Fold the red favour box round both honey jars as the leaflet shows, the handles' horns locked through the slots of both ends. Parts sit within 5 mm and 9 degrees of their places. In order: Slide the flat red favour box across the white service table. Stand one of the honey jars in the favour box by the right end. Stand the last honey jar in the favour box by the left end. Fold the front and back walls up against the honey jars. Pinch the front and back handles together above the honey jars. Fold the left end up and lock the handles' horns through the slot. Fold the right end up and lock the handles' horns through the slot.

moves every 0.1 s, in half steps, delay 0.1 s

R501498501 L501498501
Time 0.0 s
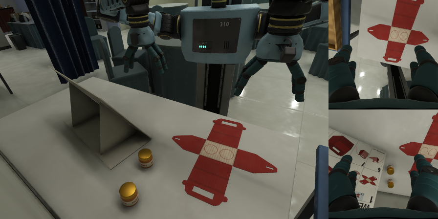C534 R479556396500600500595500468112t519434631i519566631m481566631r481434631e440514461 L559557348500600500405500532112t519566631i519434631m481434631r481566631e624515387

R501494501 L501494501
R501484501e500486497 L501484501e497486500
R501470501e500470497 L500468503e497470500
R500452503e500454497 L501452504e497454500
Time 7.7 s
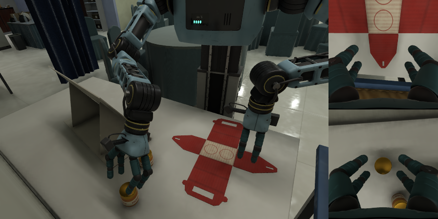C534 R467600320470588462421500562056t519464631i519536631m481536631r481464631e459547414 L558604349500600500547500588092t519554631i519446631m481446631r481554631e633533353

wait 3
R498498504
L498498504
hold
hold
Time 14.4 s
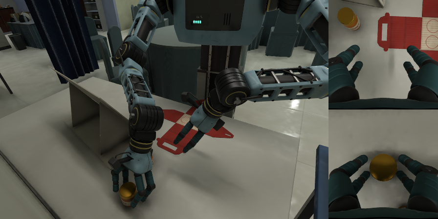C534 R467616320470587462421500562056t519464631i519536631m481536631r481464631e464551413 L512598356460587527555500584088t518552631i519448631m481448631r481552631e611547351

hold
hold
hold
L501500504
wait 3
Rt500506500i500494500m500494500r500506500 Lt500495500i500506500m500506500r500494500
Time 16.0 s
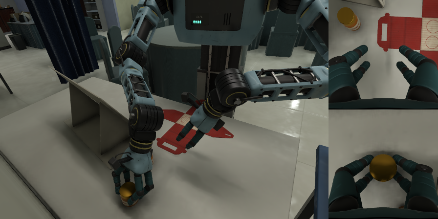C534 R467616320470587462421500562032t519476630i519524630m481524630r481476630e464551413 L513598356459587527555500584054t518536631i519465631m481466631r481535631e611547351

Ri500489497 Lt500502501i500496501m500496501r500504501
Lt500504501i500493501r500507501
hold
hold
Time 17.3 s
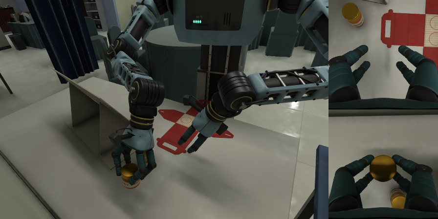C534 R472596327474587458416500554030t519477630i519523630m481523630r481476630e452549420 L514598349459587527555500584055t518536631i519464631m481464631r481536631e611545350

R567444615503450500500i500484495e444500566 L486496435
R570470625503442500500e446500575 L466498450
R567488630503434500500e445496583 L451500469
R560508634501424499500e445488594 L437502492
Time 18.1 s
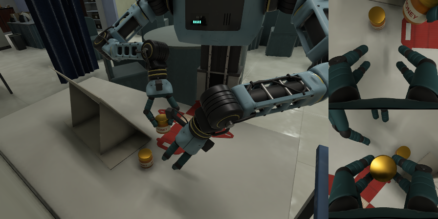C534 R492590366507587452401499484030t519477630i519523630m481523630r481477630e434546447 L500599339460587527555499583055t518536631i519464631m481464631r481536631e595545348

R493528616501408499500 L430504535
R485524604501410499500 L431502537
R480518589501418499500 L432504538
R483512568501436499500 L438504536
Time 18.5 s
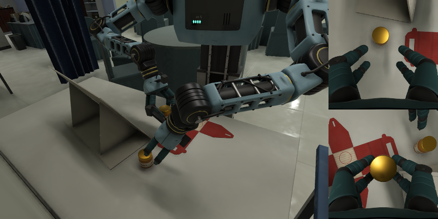C534 R492595387531588463424499435030t519477630i519523630m481523630r481477630e428534465 L487599344460587527555499584055t518536631i519464631m481464631r481536631e583546350

R487508546500456500500 L447502531499500501500
R493504525500476500500 L463500522
R499502511 L478500514
hold
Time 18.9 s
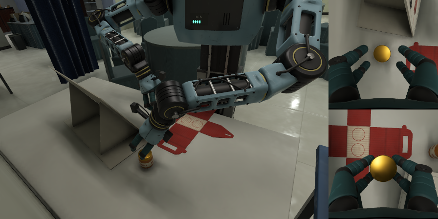C534 R490597396541587474448500415030t519477630i519523630m481523630r481477630e426528472 L477600350460588527555500583055t518536631i519464631m481464631r481536631e574546353

hold
L503498500
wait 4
R506498500 L504498499
hold
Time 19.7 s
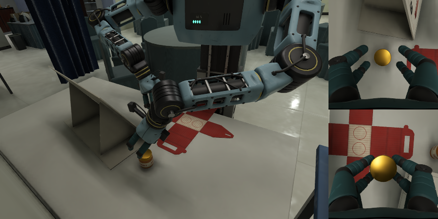C534 R490597397542587475449500414030t519477630i519523630m481523630r481477630e426528472 L476600351459587527555500584055t518536631i519464631m481464631r481536631e573546353

hold
R503500500
hold
hold
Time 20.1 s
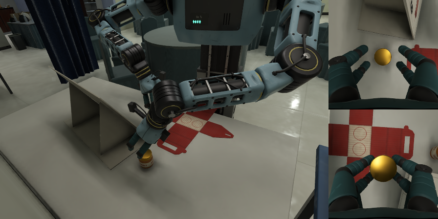C534 R490597397542587475449500414030t519477630i519523630m481523630r481477630e426528471 L476600350459587527555500584055t518536631i519464631m481464631r481536631e573546353

L503508500
L503520500
L504538499
L504550499
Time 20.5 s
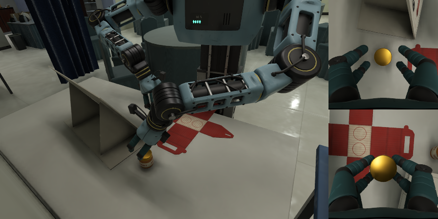C534 R490597397542587475449500414030t519477630i519523630m481523630r481477630e426528471 L476602350460587527555500584055t518536631i519464631m481464631r481536631e572546354

L503558500
L503556500
L503546500
L503534500
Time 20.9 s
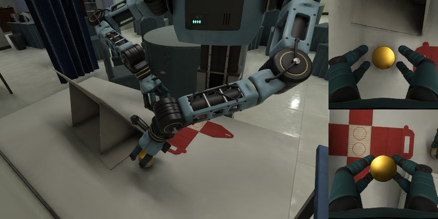C534 R490597397542587475449500414030t519477630i519523630m481523630r481477630e426528471 L476612350460587527555500583055t518536631i519464631m481464631r481536631e571549356

L501518501
L501508501
hold
hold
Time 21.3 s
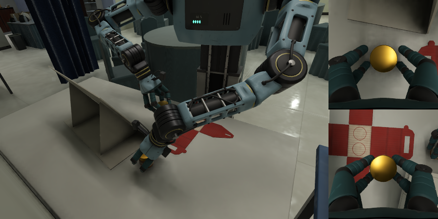C534 R490597397542587475449500414030t519477630i519523630m481523630r481477630e426528471 L476616350459587527555500584055t518536631i519464631m481464631r481536631e569550358

hold
Lt500488500i500512500m500512500r500488500
hold
Lt500488500i500512500m500512500r500488500
Lt500495500i500509500m500509500r500491500
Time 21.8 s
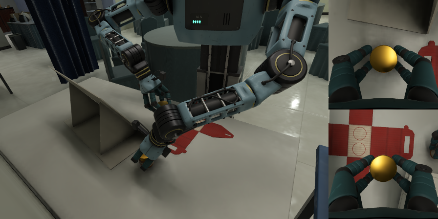C534 R490597397542587475449500414030t519477630i519523630m481523630r481477630e426528471 L476616350459587527555500584036t518526631i519473631m481473632r481527632e569550358

Lt500496498i500506498m500508498r500493498
Lt500491496i500513495m500515494r500486495
Lt500487495i500518493m500520492r500480492
Lr500481493
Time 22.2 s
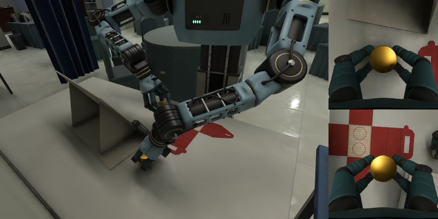C534 R490597397542587475449500414030t519477630i519523630m481523630r481477630e426528471 L476616350460588527555500584032t518524630i519476631m481475631r481525631e569550358

L504490502t500489497
L507478502
L518456508e530488476
L537430518500498500500
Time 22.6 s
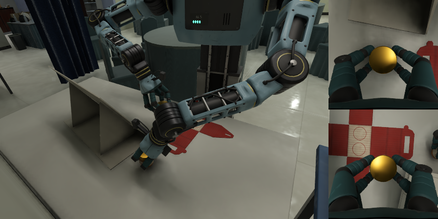C534 R490597397542587475449500414030t519477630i519523630m481523630r481477630e426528471 L476614350459588526555500584031t519523630i519476630m481475631r481525631e570550358

L562410531
L588404545500498500500
L606406553501498499500
L615414561501498499500
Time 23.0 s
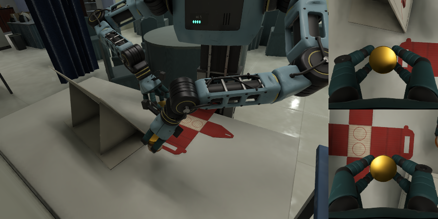C534 R490597397542587475449500414030t519477630i519523630m481523630r481477630e426528471 L487599355459588525554501584031t519523630i519476630m481475631r481525631e583548351

L607428555503498500500
L588444545
L560464532
L533480519501500499500
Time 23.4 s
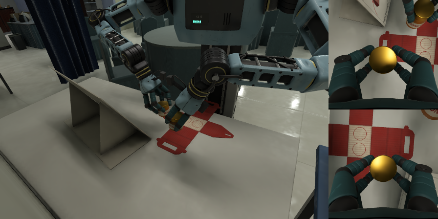C534 R490597397542587475449500414030t519477630i519523630m481523630r481477630e426528471 L504587364458587525552501585031t519523630i519476630m481475631r481525631e602546349

L514492509
hold
hold
hold
B497503499
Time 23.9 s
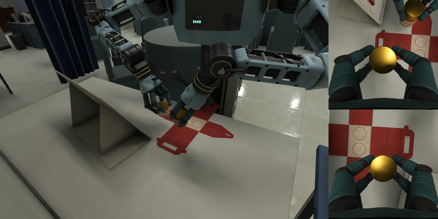C534 R490597396542587475449500414030t519477630i519523630m481523630r481477630e426528471 L507586365458587525552500585031t519523630i519476630m481475631r481525631e606545349

B488510494
B476521489
B466530484
B461535481
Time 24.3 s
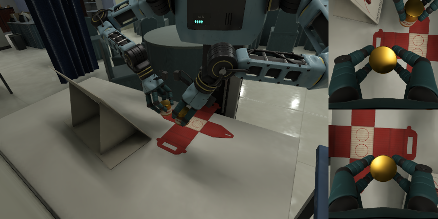C534 R494598399542587475447501415030t519477630i519523630m481523630r481477630e433528476 L510586368460588526554500584031t519523630i519476630m481475631r481525631e610545350

B460536481
B464532483
B473524487
B485513492
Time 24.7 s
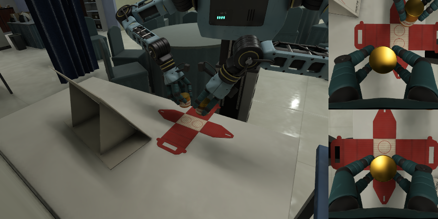C534 R514597411539588472443500418030t519477630i519523630m481523630r481477630e455528490 L528585379460587528558501581031t519523630i519476630m481475631r481525631e625545355

hold
hold
hold
hold
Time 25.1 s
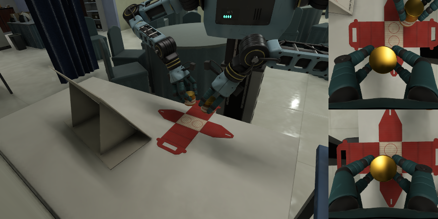C534 R517597413539588472442500419030t519477630i519523630m481523630r481477630e460529493 L531586380461587529559500581031t519523630i519476630m481475631r481525631e628545356

hold
hold
hold
hold
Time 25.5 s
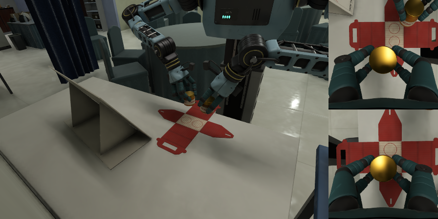C534 R518597413539587472442500419030t519477630i519523630m481523630r481477630e460528493 L531586381461587528559500581031t519523630i519476630m481475631r481525631e628545356

hold
hold
hold
R496512493 L520506501
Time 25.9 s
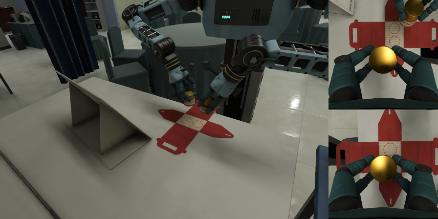C534 R517597413539587472442500419030t519477630i519523630m481523630r481477630e460528493 L531586381461587529559500581031t519523630i519476630m481475631r481525631e628545356

R488528481 L541518501
R485546474 L574538499
R483552472 L598556499500498500500
R488544481 L599568500
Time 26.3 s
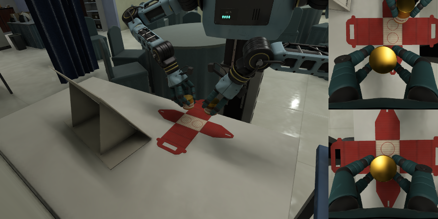C534 R515601410540587472442500419030t519477630i519523630m481523630r481477630e460531491 L537589380461587528559500581031t519523630i519476630m481475631r481525631e634545356

R495528491 L584570501
L552556502
L528536502
L510518499
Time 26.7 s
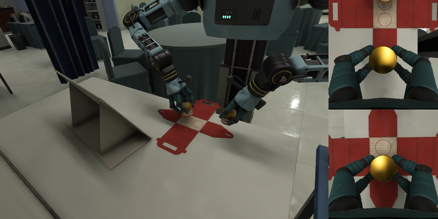C534 R514608408539587472442500419030t519477630i519523630m481523630r481477630e461534488 L551600380460587528558501581031t519523630i519476630m481475631r481525631e649545361

L503506500
hold
hold
hold
hold
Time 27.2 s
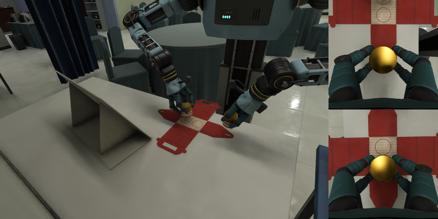C534 R514608408539587472442500419030t519477630i519523630m481523630r481477630e461534488 L552603380460587528558500581031t519523630i519476630m481475631r481525631e650545361

hold
L500500503
R501500501 Lt500490498i501517495m501520493r501481494
L500498503
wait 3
R501504501
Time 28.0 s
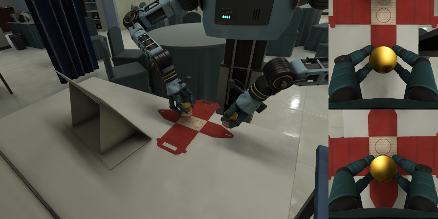C534 R514608408539587472442500419030t519477630i519523630m481523630r481477630e461534488 L552603380460587528558500581031t519523631i519476630m481475631r481525631e650545361

R501512501
R501524501
R501530501
R501530501
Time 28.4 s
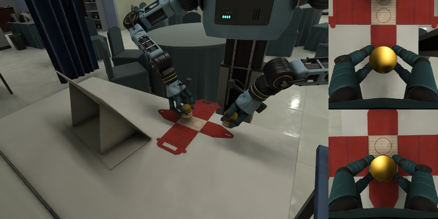C534 R514611408539587472442500419030t519477630i519523630m481523630r481477630e461535488 L552603380460587528558500581031t519523631i519476630m481475631r481525631e650545361

R501526501500498500500 Li501517494m501519493r501481493
R501516501 Li501517494m501520493r501481493
R501508501t500509498r501517494 Li501517494m501519493r501481493
R501504501 Li501516494m501519493r501481493
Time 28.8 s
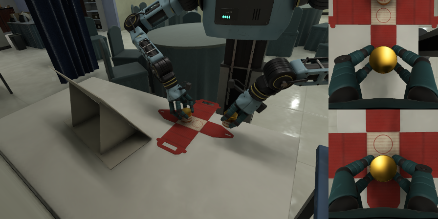C534 R514615408540587472442500418030t519477630i519523630m481523630r481477630e462537487 L552603380460587528558500581031t519523631i519476630m481475631r481525631e650545361

Li501516495m501519493r501481493
Li501516495m501519493r501481493
Lt499490497i501516495m501519493r501481493
Li501516495m501519494r501481494
Rt499507498i500487496m500488497r500513496 Li501516495m501519494r501481494
Rt500502500i500496499m500496499r500504499 Li501516495m501519494r501481494
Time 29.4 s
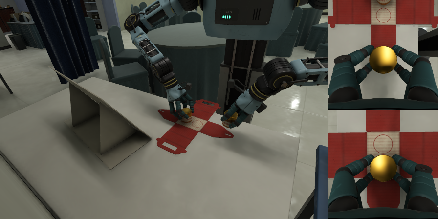C534 R514615408539588472442500418030t519477630i519523630m481523630r481477630e462537487 L552603380460587528558500581031t518524631i519476630m481475631r481525631e650545361

Rt500499500i500501500m500501500r500499500 Li501516495m501519493r501481493
Rt500497500i500503500m500503500r500497500 Li501516495m501519493r501481493
Rt500495500i500505500m500505500r500495500 Li501516495m501519494r501481494
Rt500482500i500518500m500518500r500482500 Li501516495m501519494r501481494
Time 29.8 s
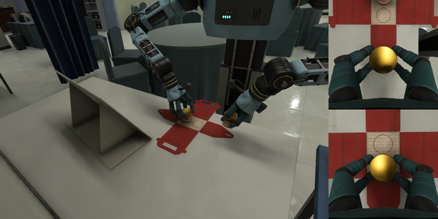C534 R514615408540588472442500418036t519474630i519526630m481526630r481474630e462537487 L552603380460587528558500581031t518524631i519476630m481475630r481525631e650545361

Rt499479500i500520500m500518501r500482501 Li501516495m501519494r501481494
Rt499487500i500513500m500513500r500487500 Li501516495m501519494r501481494
Rt500497500i500505500m500505500r500495500 Li501516495m501519494r501481494
Li501516495m501519494r501481494
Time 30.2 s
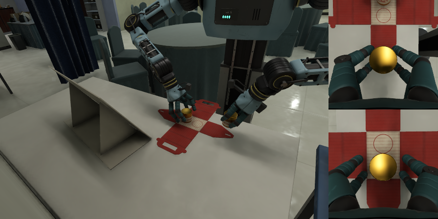C534 R514615408540587472442500418072t518455630i519543631m481542631r481458631e462537487 L552603380460587528558500581031t518524631i519476630m481475631r481525631e650545361

Li501516495m501519494r501481494
Li501516495m501519494r501481494
R501496501 Li501516495m501519494r501481494
R501484501 Li501516495m501519494r501481494
R499468501 Li501516495m501519494r501481494
R496442498500500503500 Li501516495m501519494r501481494
